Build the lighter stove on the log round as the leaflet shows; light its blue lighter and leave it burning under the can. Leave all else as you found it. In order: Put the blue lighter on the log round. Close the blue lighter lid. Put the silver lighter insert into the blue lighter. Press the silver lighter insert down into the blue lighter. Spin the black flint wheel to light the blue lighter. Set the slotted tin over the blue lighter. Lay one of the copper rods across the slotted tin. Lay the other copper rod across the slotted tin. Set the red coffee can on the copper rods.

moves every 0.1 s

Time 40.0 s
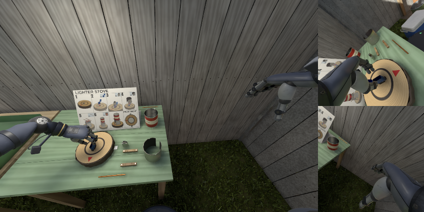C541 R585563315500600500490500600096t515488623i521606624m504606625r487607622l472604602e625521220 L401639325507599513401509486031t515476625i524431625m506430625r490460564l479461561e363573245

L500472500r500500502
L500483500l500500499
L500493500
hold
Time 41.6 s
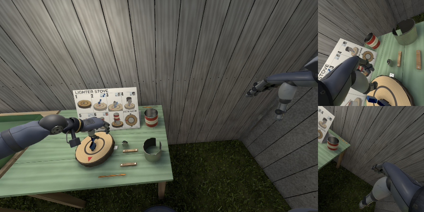C541 R585563315500600500490500600096t515488623i521606624m504606625r487607622l472604602e625521220 L423628330493599510438503422032t515477625i524430625m506429626r490460566l478461559e362567244

L528508507500472501500
L528515508499470501500
L529521509499468501500
L530526508499469501500
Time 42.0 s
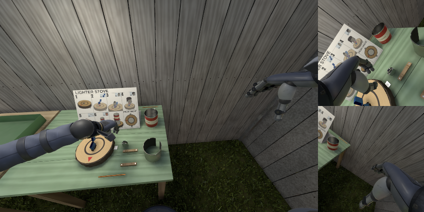C541 R585563315500600500490500600096t515488623i521606624m504606625r487607622l472604602e625521220 L436635333489599504478502403032t515477625i524430625m506429626r490460566l478461559e368577258

L527527507499472502500
L522524506499477502500
L515517504500484501500
L508511501500490501500
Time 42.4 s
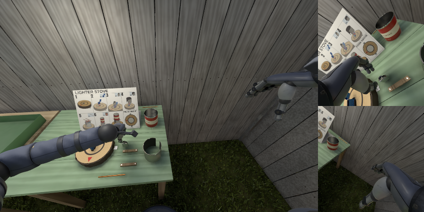C541 R585563315500600500490500600096t515488623i521606624m504606625r487607622l472604602e625521220 L444644335487599500507501400032t515477625i524430625m506429626r490460566l478461559e379588272

L503505500
L501501500500499500500
hold
hold
